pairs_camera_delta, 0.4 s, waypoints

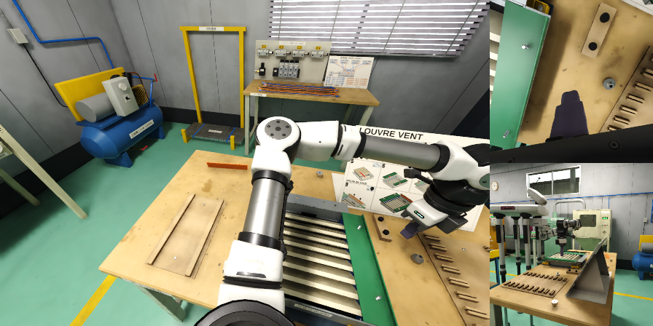R 420 180 451, 0 78 63, 95 -20 25, 0. Base. Head 0 39. Camera 549, 0 -78 -63

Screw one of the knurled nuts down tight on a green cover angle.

position x=+12 y=+11 z=-38 rotation rx=+0.0 ry=+0.1 rz=-0.1 grip=+40 | base forward=+0 left=+0 turn_left=+0.0
